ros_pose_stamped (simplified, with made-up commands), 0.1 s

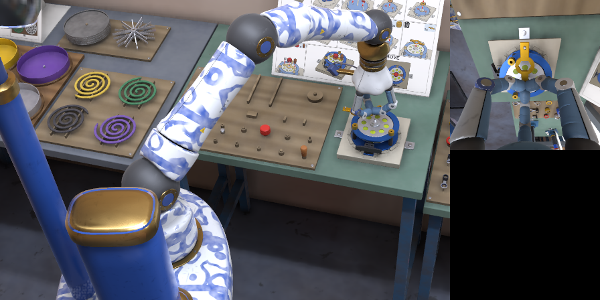R 430 -452 82, 0 0 -100, 67 -74 0, 0, tips 0 -7 132, 7 4 132, -8 4 131. Base. Camera -878 -301 1317, 69 11 -71, 5 -99 -10
pose: {position: {x: 0.4301, y: -0.4519, z: 0.0821}, orientation: {x: 0.933, y: 0.360, z: 0.001, w: 0.001}}
gripper: {position: 0.0000}
thumb: {thumb_x: 0.0000, thumb_y: -0.0073, thumb_z: 0.1320}
index: {index_x: 0.0065, index_y: 0.0041, index_z: 0.1319}
middle: {middle_x: -0.0075, middle_y: 0.0042, middle_z: 0.1314}
base: {forward: 0.0000, left: 0.0000, turn_left: 0.000}

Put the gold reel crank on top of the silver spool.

pose: {position: {x: 0.4215, y: -0.4845, z: 0.0769}, orientation: {x: 0.928, y: 0.373, z: 0.000, w: 0.006}}
gripper: {position: 0.0005}
thumb: {thumb_x: 0.0000, thumb_y: 0.0018, thumb_z: 0.1251}
index: {index_x: -0.0056, index_y: -0.0036, index_z: 0.1211}
middle: {middle_x: 0.0046, middle_y: -0.0024, middle_z: 0.1218}
base: {forward: 0.0001, left: -0.0001, turn_left: 0.000}
